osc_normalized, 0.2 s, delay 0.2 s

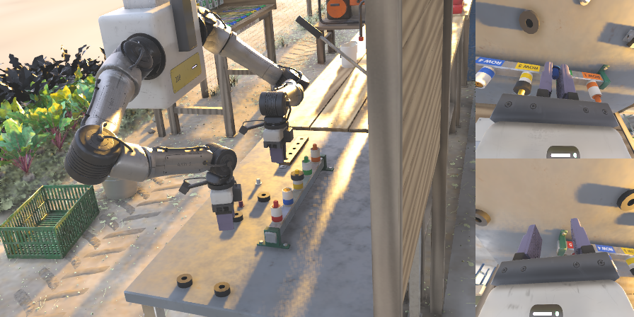R 305 -337 92, 0 1 -100, -30 95 0, 52. L 354 -2 119, -1 0 -100, 5 100 0, 12. Camera 855 -1532 837, -35 85 -40, 94 33 -12

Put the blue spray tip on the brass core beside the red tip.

[-0.101, -0.290, -0.061, 0.002, -0.002, 0.070, -0.11, 0.113, -0.270, 0.026, -0.007, 0.002, -0.001, 0.80]
